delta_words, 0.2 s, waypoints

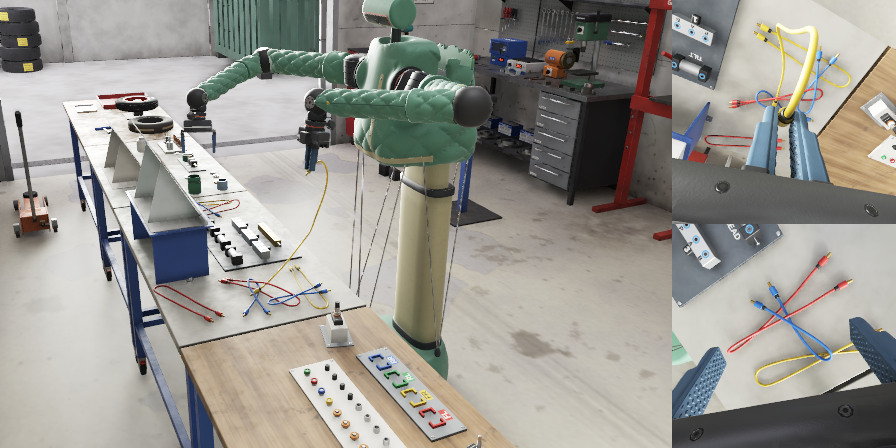R -542 774 2630, 4 95 -32, -99 1 -11, 110. L -70 654 2061, -11 99 -9, 62 0 -78, 12. Base. Camera 1866, 1 38 92, 100 -2 0

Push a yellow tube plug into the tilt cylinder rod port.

R right 1 up 1 L right 1 close 12 B500500500
